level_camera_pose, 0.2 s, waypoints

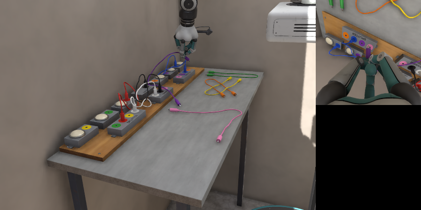R 109 318 1361, -6 96 29, -85 11 -52, 17, tips 0 20 116, -3 3 131, 3 9 144, 15 -14 91, -12 -1 145. Base. Camera 473, -2 38 92, 100 5 0
R527580590494596529415511448017t500500500i500500500m500500500r500500500l500500500 B500500500

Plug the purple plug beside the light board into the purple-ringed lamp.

R524576595473591532411488457019t500506491i489502488m492493493r498498502l507504496
